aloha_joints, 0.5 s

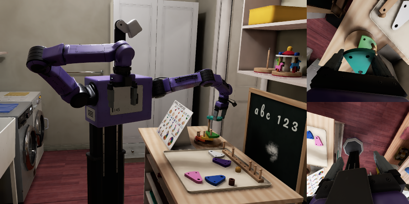R joints 151 47 61 114 -10 -115 95, 386 -175 1259, 0 0 -100, 0 -100 0, 94. L joints 115 46 -79 73 75 -78 98, 104 776 1004, -17 -1 -98, 8 -100 0, 82. Torso joints 830. Base. Camera 1365 -740 1505, -79 58 -21, 59 81 3
[2.013, 0.804, -1.387, 1.272, 1.306, -1.364, 1.719, 0.88, 2.638, 0.828, 1.062, 1.986, -0.167, -2.000, 1.655, 1.00, 0.830, 0.000, 0.000, 0.000]

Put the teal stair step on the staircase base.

[1.948, 0.829, -1.330, 1.258, 1.333, -1.334, 1.704, 0.77, 2.637, 0.830, 1.062, 1.988, -0.170, -1.997, 1.655, 1.00, 0.831, 0.000, 0.000, 0.000]
